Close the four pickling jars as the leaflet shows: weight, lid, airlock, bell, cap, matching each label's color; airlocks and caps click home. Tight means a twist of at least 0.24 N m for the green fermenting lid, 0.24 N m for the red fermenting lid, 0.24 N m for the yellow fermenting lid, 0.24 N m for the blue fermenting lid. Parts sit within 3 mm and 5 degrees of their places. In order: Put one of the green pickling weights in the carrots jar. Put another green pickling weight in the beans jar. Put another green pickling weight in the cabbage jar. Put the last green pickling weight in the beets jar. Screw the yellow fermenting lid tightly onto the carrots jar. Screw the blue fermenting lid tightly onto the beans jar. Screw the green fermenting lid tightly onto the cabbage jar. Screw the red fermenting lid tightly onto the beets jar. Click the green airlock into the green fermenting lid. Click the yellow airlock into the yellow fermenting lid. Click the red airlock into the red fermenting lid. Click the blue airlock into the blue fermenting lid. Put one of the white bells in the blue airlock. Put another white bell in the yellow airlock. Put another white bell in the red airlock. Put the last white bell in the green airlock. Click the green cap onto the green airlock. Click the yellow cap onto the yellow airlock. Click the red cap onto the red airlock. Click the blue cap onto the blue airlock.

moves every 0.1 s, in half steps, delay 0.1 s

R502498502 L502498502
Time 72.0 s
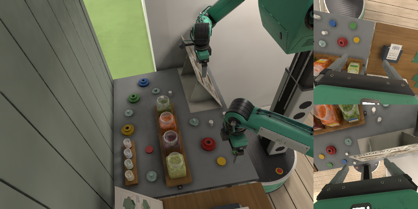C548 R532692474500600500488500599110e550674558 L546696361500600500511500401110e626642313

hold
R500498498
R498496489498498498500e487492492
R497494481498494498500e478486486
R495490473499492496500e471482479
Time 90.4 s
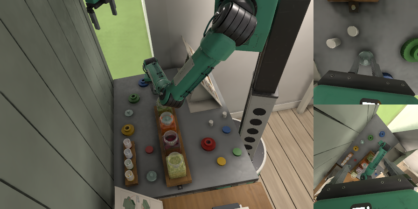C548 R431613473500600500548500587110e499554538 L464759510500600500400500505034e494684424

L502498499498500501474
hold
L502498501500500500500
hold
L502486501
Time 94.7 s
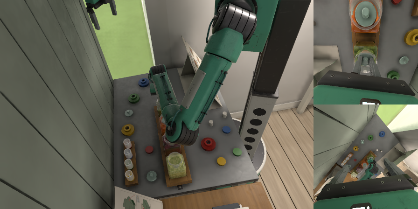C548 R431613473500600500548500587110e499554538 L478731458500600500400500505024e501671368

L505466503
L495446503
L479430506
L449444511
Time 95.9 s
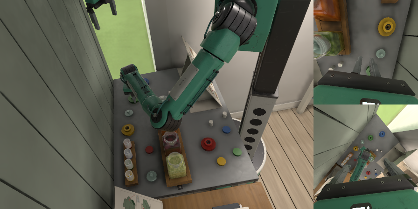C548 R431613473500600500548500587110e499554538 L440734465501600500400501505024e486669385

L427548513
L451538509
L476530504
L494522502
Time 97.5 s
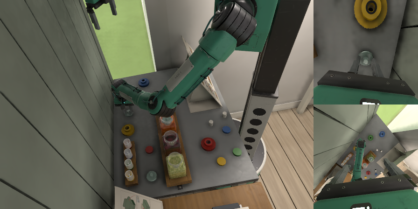C548 R431613473500600500548500587110e499554538 L422759468500600500400500505035e483673404

hold
hold
L502496499500500500474
hold
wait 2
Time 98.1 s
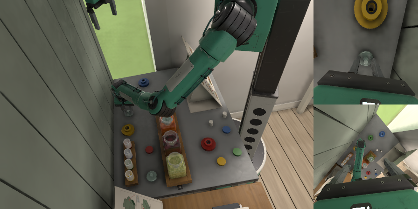C548 R431613473500600500548500587110e499554538 L422759468500600500400500505035e483673404

hold
hold
hold
hold
L506488498
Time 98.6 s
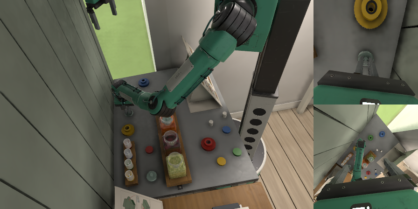C548 R431613473500600500548500587110e499554538 L422759468500600500400500505015e483673404

L510470491
L522456472
L540452446
L555452426
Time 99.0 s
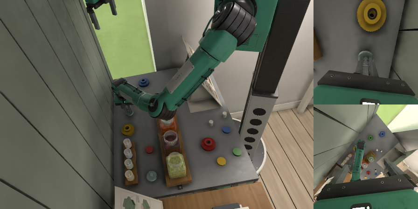C548 R431613474500600500548500587110e499554538 L425753464499600500400499505015e485672392

L564448413
L567446408e532464391
L567446408
L565446409
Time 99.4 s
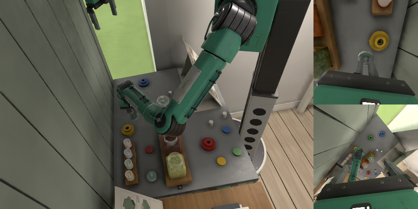C548 R431613473500600500548500587110e499554538 L438742444499600500400499505015e493665367

L568444410
L567444408
L567444408
L567444406
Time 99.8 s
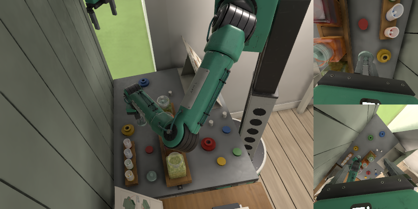C548 R431613473500600500548500587110e499554538 L453730424499600500400499505015e504649346

L567446406
L567446408
L567446408
L567450406
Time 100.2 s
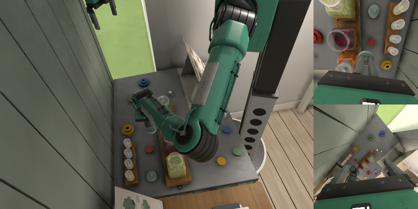C548 R431613473500600500548500587110e499554538 L467719404499600500400499505015e514622329

L569454406498500501500
L570460403
L570468401
L562490412
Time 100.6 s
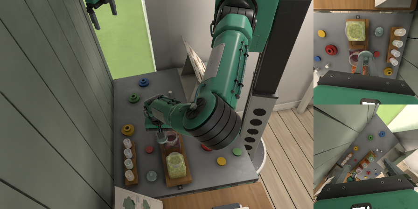C548 R431613473500600500548500587110e499554538 L480711385499600500400499505015e518595326

L549518434
L533534458
L516536481
L505526497
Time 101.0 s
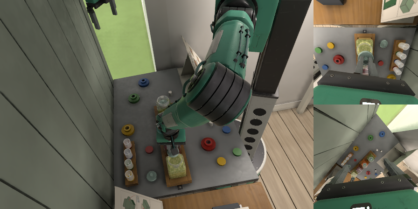C548 R431613473500600500548500587110e499555538 L490714370500600500400500505015e519582327

hold
hold
L505496503
hold
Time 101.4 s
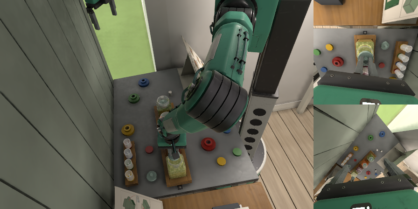C548 R431613473500600500548500587110e499554538 L490717370500600500400500505015e519584327

L504504499
L506516498
L508530498
L504544499
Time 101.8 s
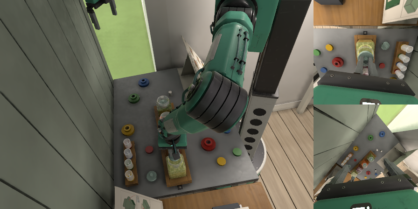C548 R431613473500600500548500587110e499554538 L491720369500600500400500505015e519587326

L502548501
L504540501
L504530501
L502520501
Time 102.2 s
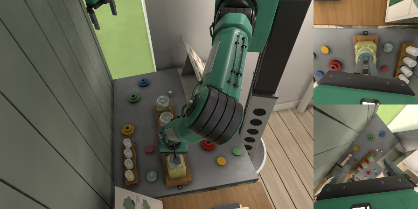C548 R431613473500600500548500587110e499554538 L491729369500600500400500505015e518597325

L502510501
hold
hold
L504498501500500500510
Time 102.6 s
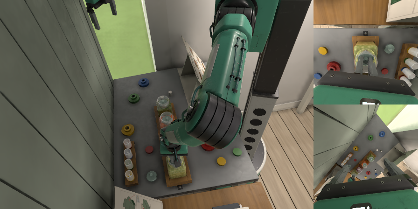C548 R431613473500600500548500587110e499554538 L491732369500600500400500505015e518598325

L505498503500500500508
hold
L502498501
L502494501
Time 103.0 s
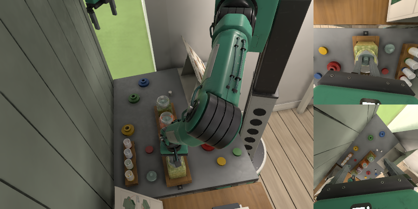C548 R431613473500600500548500587110e499554538 L491732369500600500400500505023e518598325

L502474501
L496456501
L462456497500496500500
L426468492500492500500
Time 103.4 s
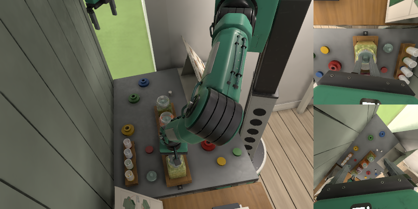C548 R431613473500600500548500587110e499554538 L490726369500600500400500504023e518593326

L398484487500490500500
L387504486500488500500
L406546489500488500500
L434584492501488502500
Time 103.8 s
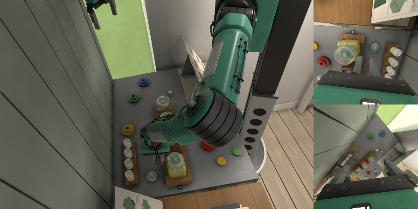C548 R431613473500600500548500587110e499554538 L467725366500600500400500496023e517606326

L464594497501490502500
L487582499499490502500
L500560500e490558517
L504540501498498501500
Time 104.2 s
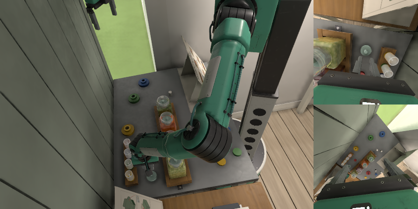C548 R431613473500600500548500588110e499554538 L460743365500600500401500489023e516622328

L502518501
hold
hold
hold
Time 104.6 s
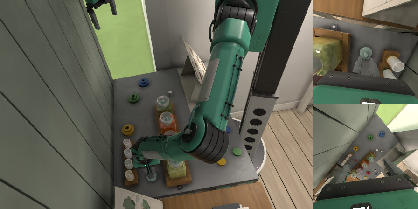C548 R431613473500600500548500587110e499554538 L460748365500600500401500488023e515626330

hold
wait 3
L502514501501498502511
L502532501
L502542501500500500500
